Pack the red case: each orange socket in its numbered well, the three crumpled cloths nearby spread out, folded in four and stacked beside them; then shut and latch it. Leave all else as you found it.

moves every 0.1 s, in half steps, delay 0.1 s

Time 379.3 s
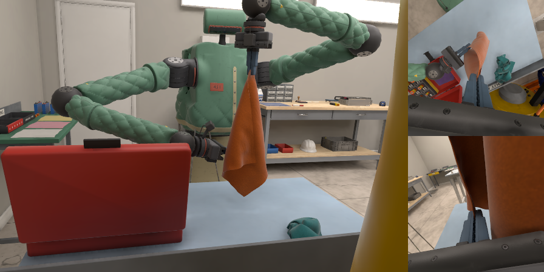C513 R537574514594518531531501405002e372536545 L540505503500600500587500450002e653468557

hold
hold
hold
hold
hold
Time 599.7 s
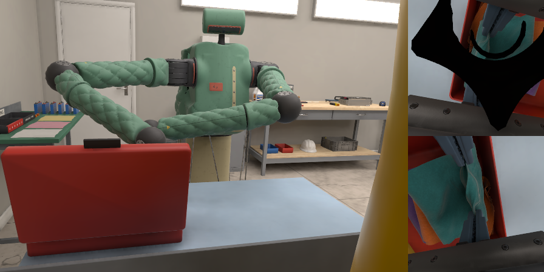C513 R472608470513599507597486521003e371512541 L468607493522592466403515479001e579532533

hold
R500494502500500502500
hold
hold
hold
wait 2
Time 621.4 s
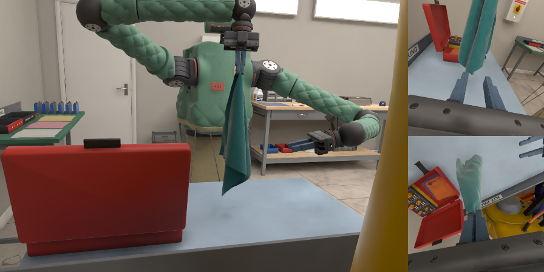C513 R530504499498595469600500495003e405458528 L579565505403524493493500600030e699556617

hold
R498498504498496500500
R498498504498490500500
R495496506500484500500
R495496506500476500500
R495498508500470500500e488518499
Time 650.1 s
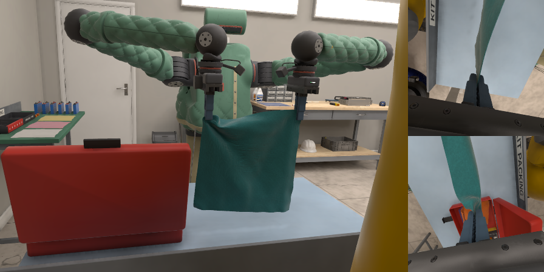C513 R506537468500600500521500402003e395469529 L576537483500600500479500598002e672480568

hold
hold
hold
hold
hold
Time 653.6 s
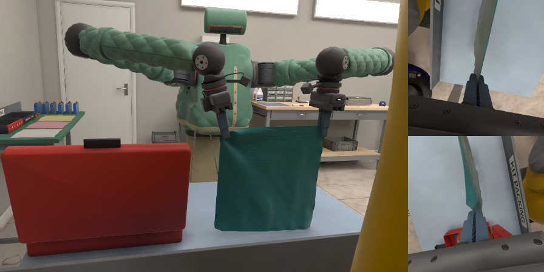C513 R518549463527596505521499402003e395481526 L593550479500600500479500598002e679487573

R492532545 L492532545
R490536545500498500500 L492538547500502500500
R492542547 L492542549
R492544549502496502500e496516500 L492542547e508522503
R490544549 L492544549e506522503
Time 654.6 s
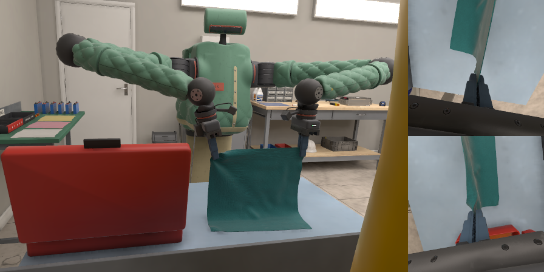C513 R512575489524597506526500403003e385490531 L588575505500600499481501598002e687497580

hold
L500498502502502500500
L500498502
hold
hold
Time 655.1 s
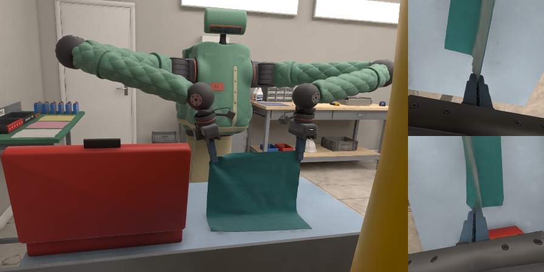C513 R513575489524597507526500403003e385490531 L587575506500600500481500598002e687498580

hold
hold
R500496502
hold
R500498502
hold
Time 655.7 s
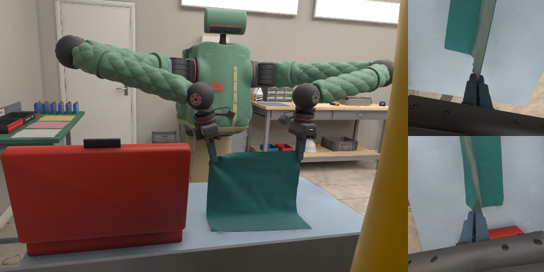C513 R512575489525597507526500403003e385490531 L587575506500600500481500598002e687498581

hold
R496518524 L498518524
R492540543498498502500 L492540543
R489548551498496502500e500518498 L491550551498502500500e506526503
R489546553500496502500 L491548551e506524505
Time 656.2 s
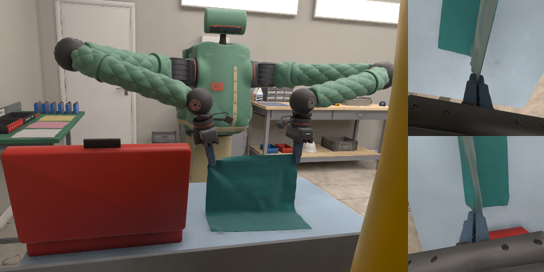C513 R511583496524597506527499404003e383493532 L586583513500600500482500598002e689501582

R489546551500496502500 L491548551500502500500e504528502
R490548549 L489548551e502532500
R491548551500496502500 L490548549500502502500e502530500
R489550551 L492550549500502500500
R490544549500496502500 L492546549500504500500
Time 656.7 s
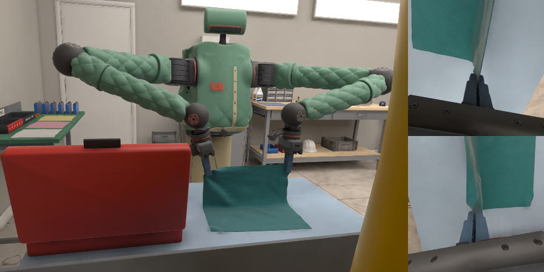C513 R507598511522597507530500405003e380498533 L583598527500600500483500599002e690508584

R490544547500496504500 L490542547
R492540541498496504500 L492540543500502500500
R492538541500494504500e509518491 L494540542500502500500
R493534538500494504500e509516491 L495534538500504500500
R493532534498494504500e509514491 L495534536500504500500
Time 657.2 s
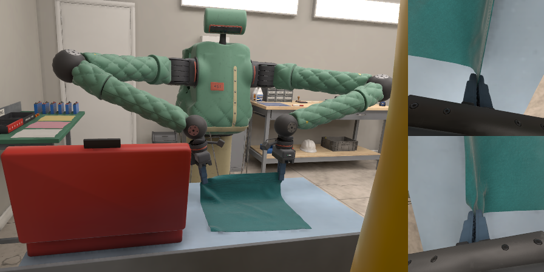C513 R505609522519598507535500406003e380503533 L581609538500600499486501599002e691515585

R493534536498492502500e511514491 L493532536500504500500
R493532536500492504500 L493532536500504500500
R493530534500494504500 L495532534500504500500
R493530534498494504500e504536496 L495530532500504500500e498516498
R495526532498492504500e496546502 L495526532500504500500
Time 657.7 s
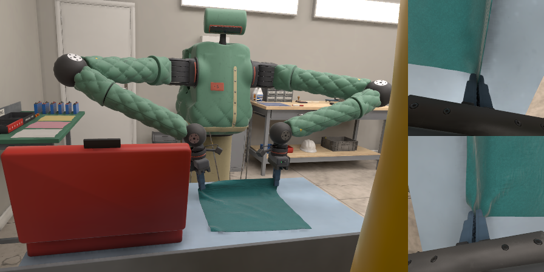C513 R503617529516599507540500408003e381509532 L579618546500600500489500599002e691520586

R493522530498492504500e500536500 L493522530500504500500
R494516526498494504500 L496518528500504500500
R496512522498494504500 L496512522500504500500
R499508516 L499508516
R499504512500498502500 L499504510500502500500
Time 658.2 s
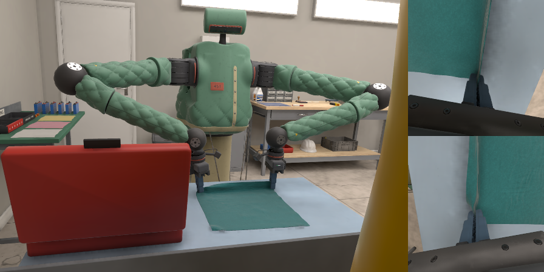C513 R502622536513599506545500411003e381514533 L578623552500600500492500600002e690524586

R499502506500498502500
L500498504500502500500
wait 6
R500498502
L500498502
hold
hold
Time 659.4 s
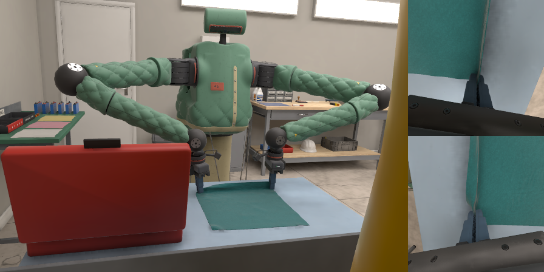C513 R502623536512599506546500411003e381515532 L577623552500600500493500600002e690524586

R502494498 L502494496
R503488492500502500500 L503488490
R506478482500504500500 L506478482500498500500
R506470474500506498500 L506470474500496500500
R507462466500506498500e502478496 L507464466500496500500
R507460462500508498500e507476495 L509462461500496500500
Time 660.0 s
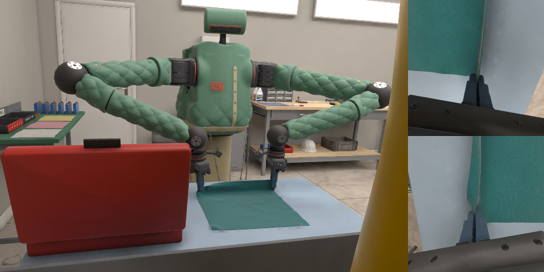C513 R503618531513599506543500410003e381511533 L578618547500600500491500600002e691520585

R509458461502508498500 L510460459500496500500
R509458461502508498500 L509460461500496500500
R509462463500508498500 L509462463500496500500
R509462463500508500500 L510460459502496500500
R509466461504508500500 L510466457504494500500
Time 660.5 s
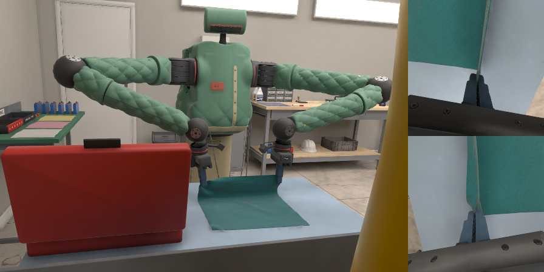C513 R505608520516599506536500407003e381506533 L581608536500600500487500599002e690514584

R510470455506510501500e521488484 L510472455506494503500e487484483
R510476453510512503500e526488480 L510478453508494503500
R511480449512512503500e532492477 L511480449510494501500
R513484449512512503500 L513482447512494501500
R510488451510512505500 L511488449512496503500
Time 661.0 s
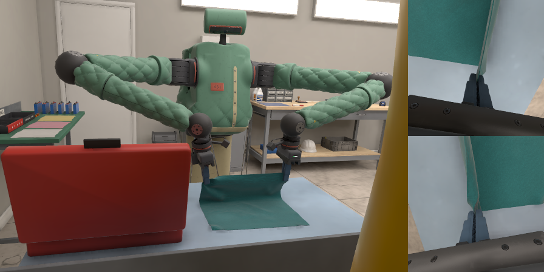C513 R508601506515598513527509404003e386503529 L583602522498600508481492598002e687510580

R510496453510510505500 L510498451512496503500
R510504455510508505500 L510506453510496501500
R510514455508506503500 L510514455510498503500
R510520457508506505500 L510520457510500503500
R508524457508504505500e546514474 L510524457508500501500e467522467
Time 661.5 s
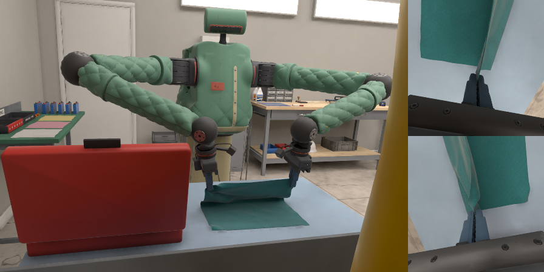C513 R510603493513597521519518403003e394506524 L586604508495598519479481596002e682514574

R510522457506504505500 L510522457508500501500e467518467
R508522459506504505500 L510522457508500503500e467526469
R507522462506504505500 L507524461508500503500e463528467
R507520468506504503500 L509522467508500501500
R506522474508504503500 L506522472508500501500
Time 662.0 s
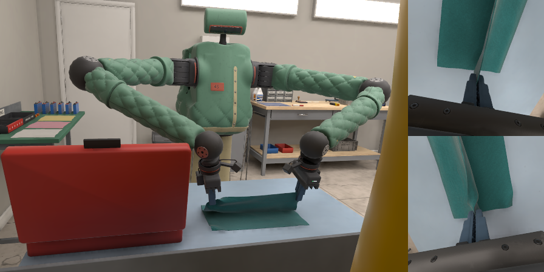C513 R513610481510596527514526404003e403509519 L588611496494596527479472594002e675518567

R506522476508502505500 L506522476508500503500
R506522480506502505500 L506522478506500503500
R506522482506502505500 L506522482506500501500
R504520482506502503500 L506520482508500501500
R503518484506502503500 L503518484508500503500
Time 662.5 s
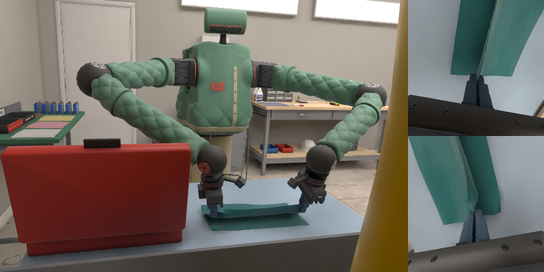C513 R514618474507594534511533406003e410514515 L590618488492593535480464591002e669523563

R503516486504502502500 L503518486506500503500
R503510490502500502500 L505512490504500500500
R503504494502500502500 L503504494
L500500500
hold
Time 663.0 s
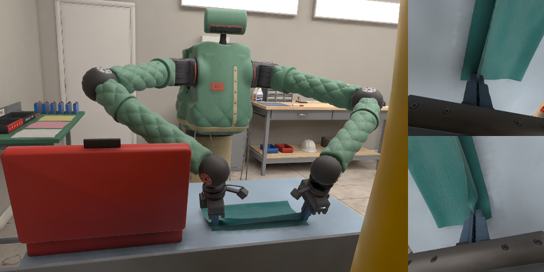C513 R515621471506593537510536407003e414516514 L590622485492592538480461590002e666526561

hold
R500498502
L502498502502500500500
hold
hold
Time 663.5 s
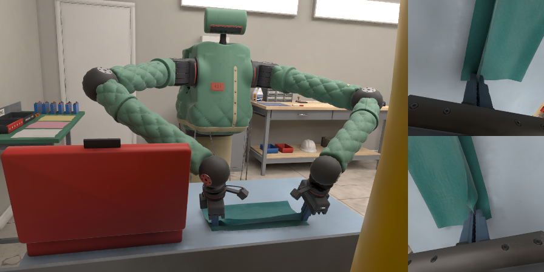C513 R515621471506593536510536407003e414516514 L590622486492592539480461590002e666527561

hold
R499496506 L502496502
R499496508
R499496510
R499496510
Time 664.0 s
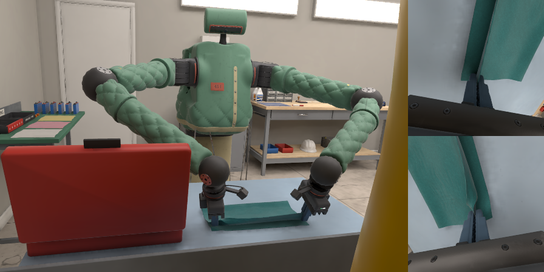C513 R514621472506593536510536407003e413516514 L590622485492592538480461590002e666527561

R499496510
R499496508
hold
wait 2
R502498502500500500519 L502498502500500500516
hold
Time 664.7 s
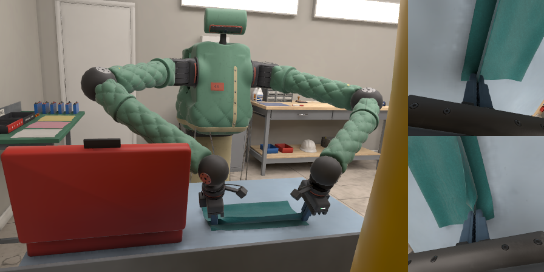C513 R514621473506593536510536407003e412516514 L590622485492592538480461590002e666527561

hold
L500496504
hold
hold
hold
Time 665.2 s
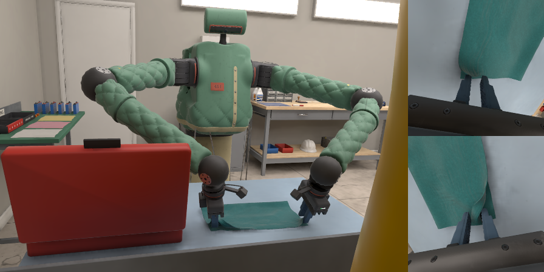C513 R514621473506593537510536407022e412516514 L590622486492592539480461590018e666527561

hold
R500490500 L502492500
R500484498 L502484496e485498489
R501474494 L503474492e485496489
R501464492 L503466490e485496489
R501458490 L503460490498498500500e487492489
R501456490498496502500 L503456490496498500500e489488489
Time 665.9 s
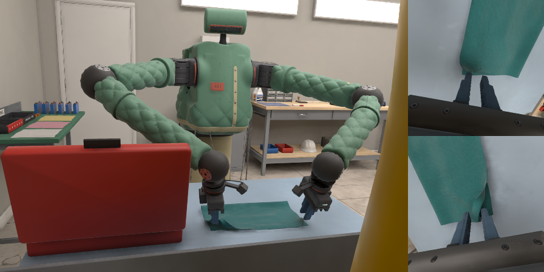C513 R514614471506593537510536407022e412513514 L590615483491592538480461590018e666523560

R503454494492490501500 L501456494494494497500e495486493
R508456501488484501500 L498458500490490497500e500486498
R509458507486480503500 L495460508486486497500e510482505
R513456509482476504500e521470492 L493460511484484495500
R513460511480472504500 L493464513482482494500
